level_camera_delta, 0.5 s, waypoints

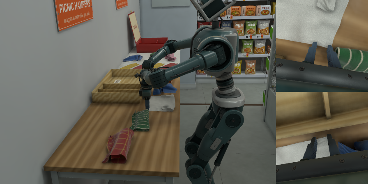R 47 687 1859, 0 100 -1, 11 1 99, 28. L 29 690 1646, 1 100 1, -10 1 -99, 28. Base. Camera 706, -1 34 94, 100 4 0

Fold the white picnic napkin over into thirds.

R500506500 L500506500 B500500500
